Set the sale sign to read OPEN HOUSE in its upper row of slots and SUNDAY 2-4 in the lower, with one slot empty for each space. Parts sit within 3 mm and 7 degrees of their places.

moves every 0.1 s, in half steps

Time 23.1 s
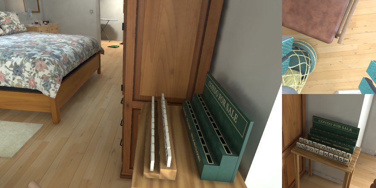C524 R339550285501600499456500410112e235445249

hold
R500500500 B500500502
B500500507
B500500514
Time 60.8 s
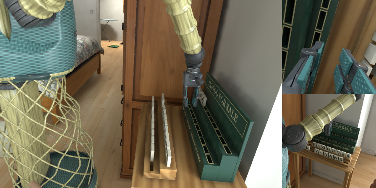C524 R565597457508600500400508506030e497458397

R429520427500500506500e463492444
R428518429500500506500
R426518428
R429518427499500504500
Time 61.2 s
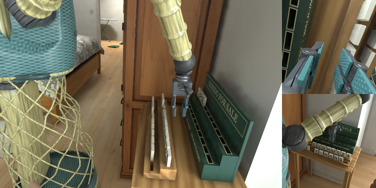C524 R549602441505600500400505506030e488457383

R429520427500500506500
R429520427500500506500
R430520429498500506500
R432524444
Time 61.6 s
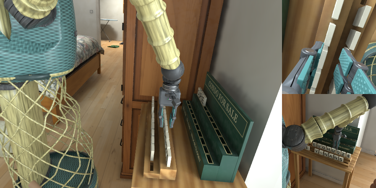C524 R533607424501600501400501505030e477458369

R440528463
R454528479
R469522494
R483512502
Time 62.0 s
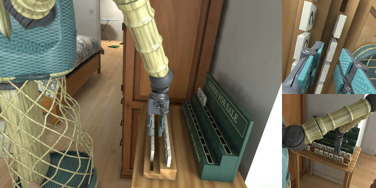C524 R523613419501600500400500506030e473460365

hold
hold
hold
R500530500
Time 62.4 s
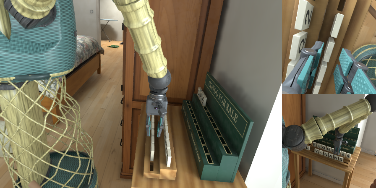C524 R522614419500600500400500506030e473460365

R500558500500500500492
R500552500
R502528501
R498510501
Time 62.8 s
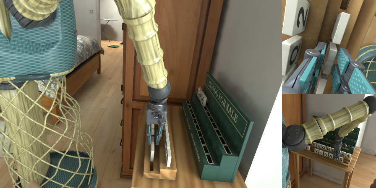C524 R522624419500600500400500506022e479466368

R498502501500500500500
hold
R499500502500500500487
hold
